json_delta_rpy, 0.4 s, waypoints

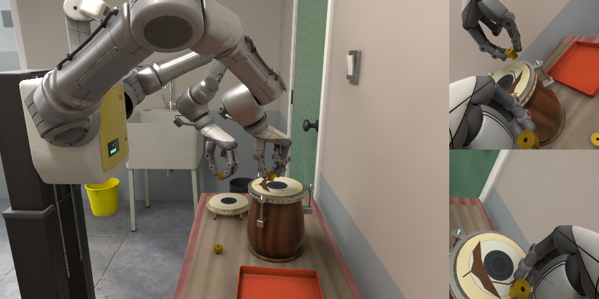R 568 -78 282, 1 1 -100, 82 58 1, 21, tips 16 32 134, 26 69 135, 7 70 135, -11 47 60. L 430 29 240, 0 0 -100, -92 39 0, 20, tips 16 -32 134, 26 -68 135, 8 -70 135, -11 -47 60. Base. Camera 481 -928 595, -4 96 -28, 100 4 -1

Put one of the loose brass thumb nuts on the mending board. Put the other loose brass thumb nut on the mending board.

{"right": {"position": {"x": -90.5, "y": -41.7, "z": 2.5}, "rotation": {"roll": -0.4, "pitch": 0.5, "yaw": -2.2}, "grip": 0.06, "thumb": {"thumb_x": -1.0, "thumb_y": 12.5, "thumb_z": -3.5}, "index": {"index_x": -1.1, "index_y": -6.6, "index_z": -1.8}, "middle": {"middle_x": -0.6, "middle_y": -6.2, "middle_z": -2.2}, "ring": {"ring_x": 0.0, "ring_y": -0.6, "ring_z": 0.1}}, "left": {"position": {"x": -7.7, "y": -2.4, "z": -99.6}, "rotation": {"roll": 0.0, "pitch": 0.1, "yaw": 2.6}, "grip": 0.05, "thumb": {"thumb_x": -4.0, "thumb_y": -12.9, "thumb_z": -3.7}, "index": {"index_x": -1.3, "index_y": 6.1, "index_z": -1.5}, "middle": {"middle_x": -0.3, "middle_y": 5.3, "middle_z": -1.9}, "ring": {"ring_x": 0.0, "ring_y": 0.6, "ring_z": 0.1}}}
